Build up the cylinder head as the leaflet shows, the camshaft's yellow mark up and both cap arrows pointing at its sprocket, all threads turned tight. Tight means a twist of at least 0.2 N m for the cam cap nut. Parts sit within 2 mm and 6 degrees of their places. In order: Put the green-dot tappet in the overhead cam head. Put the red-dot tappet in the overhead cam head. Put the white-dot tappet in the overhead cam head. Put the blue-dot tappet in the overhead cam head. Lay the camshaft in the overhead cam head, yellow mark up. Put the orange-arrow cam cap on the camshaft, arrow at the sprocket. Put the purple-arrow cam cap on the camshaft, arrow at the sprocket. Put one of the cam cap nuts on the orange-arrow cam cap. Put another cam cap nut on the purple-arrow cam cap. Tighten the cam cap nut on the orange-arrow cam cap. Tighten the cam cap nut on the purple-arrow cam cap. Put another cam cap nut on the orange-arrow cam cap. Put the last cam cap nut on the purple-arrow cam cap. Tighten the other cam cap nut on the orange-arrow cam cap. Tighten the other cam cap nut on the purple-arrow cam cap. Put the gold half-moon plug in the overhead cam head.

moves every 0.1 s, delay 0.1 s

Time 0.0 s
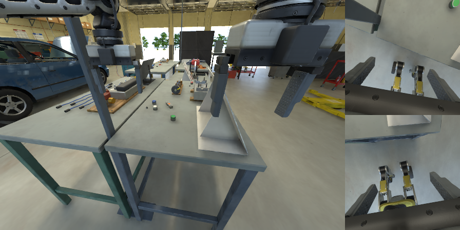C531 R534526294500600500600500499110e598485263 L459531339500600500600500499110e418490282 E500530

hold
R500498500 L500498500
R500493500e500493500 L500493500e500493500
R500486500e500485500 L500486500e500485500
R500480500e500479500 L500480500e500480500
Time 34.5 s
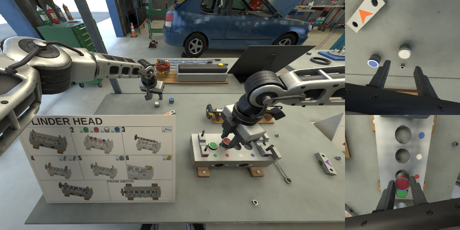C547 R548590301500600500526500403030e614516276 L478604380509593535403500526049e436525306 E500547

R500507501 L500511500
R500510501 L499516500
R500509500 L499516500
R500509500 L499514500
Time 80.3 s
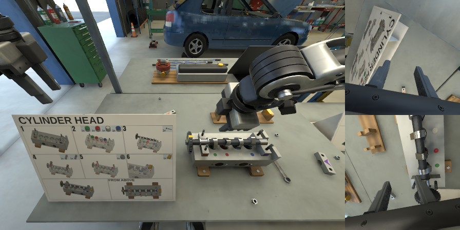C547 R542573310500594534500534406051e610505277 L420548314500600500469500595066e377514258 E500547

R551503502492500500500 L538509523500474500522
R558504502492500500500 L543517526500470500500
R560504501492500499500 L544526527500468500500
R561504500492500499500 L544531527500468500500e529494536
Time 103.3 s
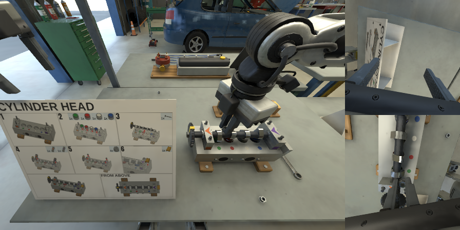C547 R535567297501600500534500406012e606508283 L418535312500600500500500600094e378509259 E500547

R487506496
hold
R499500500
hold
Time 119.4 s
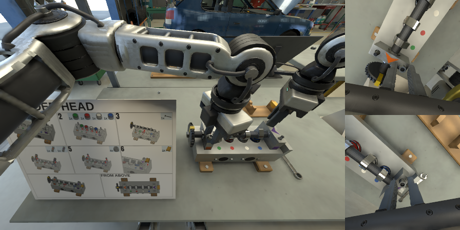C547 R581573309500600500557500582022e626522253 L528573295501600500532500405022e456516304 E500547

R500500500500476500500 L500500500500476500500
R500500500500454500500 L500500500500454500500e501491498
R501500500500443500500 L500500500500443500500
R501500500500441500500 L500500500500441500500
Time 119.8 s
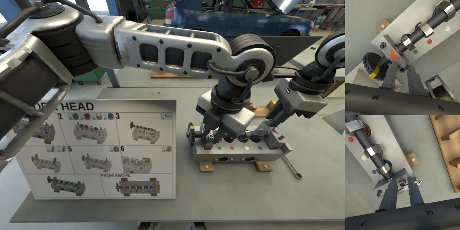C547 R581573309500600500515500599022e626522253 L528573295500600501570500429022e457514304 E500547

R500500500500440500500 L500500500500440500500
R500500500500440500500e500498500 L500500500500440500500e500489497
R500500500500441500500 L500500500500441500500
R500500500500441500500 L500500500499441500500
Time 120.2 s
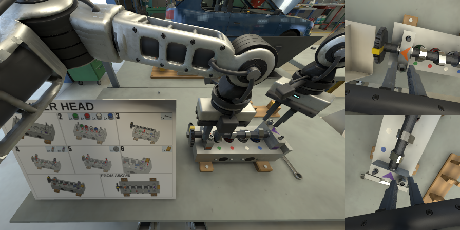C547 R581573309500600500434500575022e626522253 L528573295500600501600500508022e457510303 E500547

R500500500500441500500 L500500500500441500500
R500500500500441500500 L499500500500440500500e501486495
R500500500501440500500 L500499499500440500500
R500500500501440500500e500499499 L500499499500441500500
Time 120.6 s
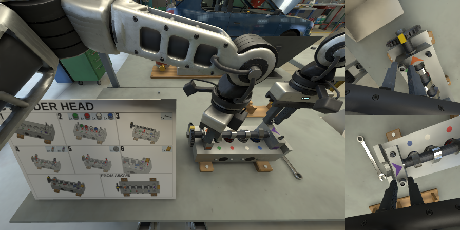C547 R581573309500600500401500487022e626523254 L528573295499600500548500588022e458503301 E500547

R500500500500441500500 L500500500500441500500
R500500500500441500500 L500500500500441500500
R500500500500441500500 L500500500500441500500
R500500499500441500500 L500500500500441500500e504483491
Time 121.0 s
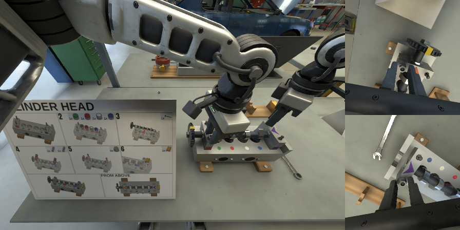C547 R581573309500600500437500422022e626523253 L528573295499600499475500597022e459500299 E500547

R500500500500440500500 L500500500500441500500
R500500500500440500500e500497499 L500500500501441500500
R500500500500441500500 L500500500500441500500
R500499500500441500500 L500500500500440500500
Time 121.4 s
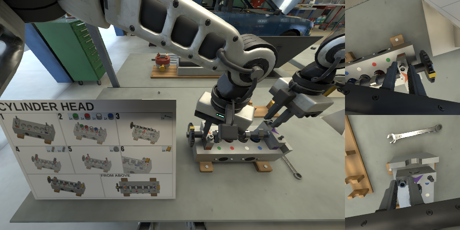C547 R581573309500600501530501405022e626523253 L528573295500600500406500533022e461491294 E500547

R500500500499441500500 L500500500500440500500
R500500500500441500500 L500500500500441500500
R500500500500440500500 L500500500500441500500
R500500500500444500478 L500500500500445500478
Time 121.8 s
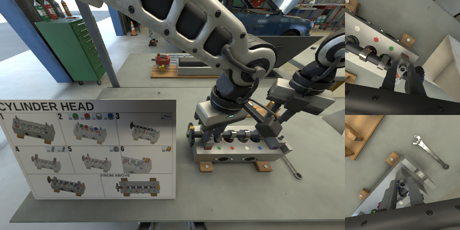C547 R581573309500600500588500452022e626523253 L528573295500600500409500458022e463486290 E500547

R500500500500465500500e500496499 L500499500500465500500
R500500500500487500500 L500499500500487500500
hold
R500500500500504500500 L500499500500504500500
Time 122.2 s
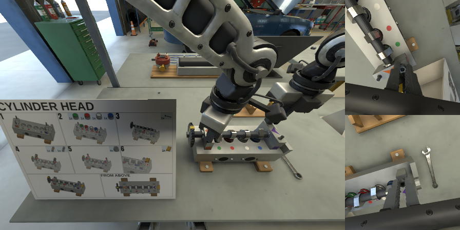C547 R581573309500600500600500493013e626523253 L528573295500600500434500424012e466482285 E500547

R500500500500525500500 L500500500500524500500
R500500500500546500500 L500500500500546500500
R500500500500557500500 L500500500500556500500
R500500500500559500500 L500500500500558500500
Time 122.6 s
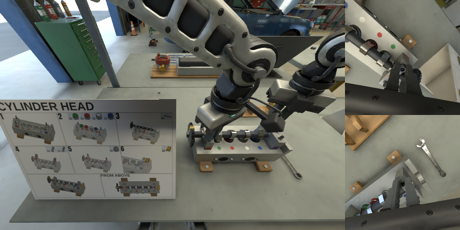C547 R581573309500600500586500450012e626523253 L528573295500600500408500460012e464484288 E500547

R500500500500560500500 L500500500500558500500
R500500500500560500500 L500500500500558500500e494514511
R500500500500559500500 L500500500500558500500
R500500500500559500500 L500500500500558500500
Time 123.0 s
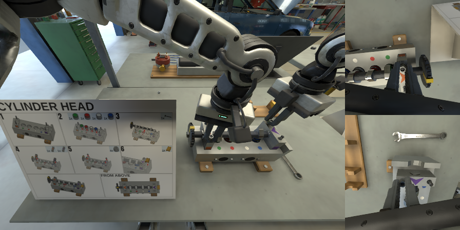C547 R581573309500600500517500401012e626523253 L528573295500600500410500543012e461491294 E500547

R500500500500559500500e500497499 L500500500500558500500
R500500500500560500500 L500500500500558500500
R500500500500560500500 L500500500500558500500
R500500500500559500500 L500500500500558500500
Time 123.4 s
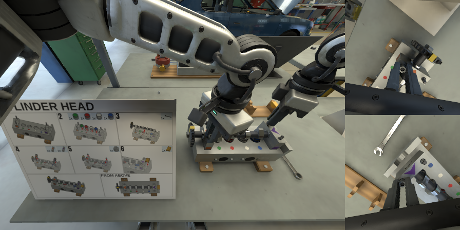C547 R581573309500600500435500424012e626523253 L528573295500600500473500596012e459498298 E500547

R500500500500559500500 L500500500500558500500
R500500500500560500500e500497500 L500500500500558500500e499510504
R500501500500560500500 L500500500500558500500
R500501500500559500500 L500500500500558500500
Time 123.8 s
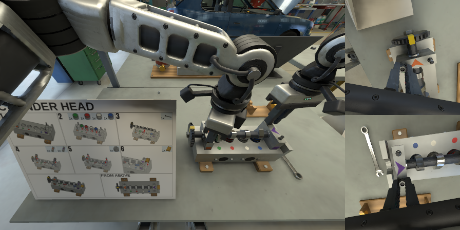C547 R581573309500600500401500512012e626522253 L528573295500600500564500577012e458505301 E500547

R500501500500559500500 L500500500500558500500
R500501500500559500500 L500500500500558500500
R500501500500559500500e500496499 L500500500500558501500
R500501500500560500500 L500500500500558501500
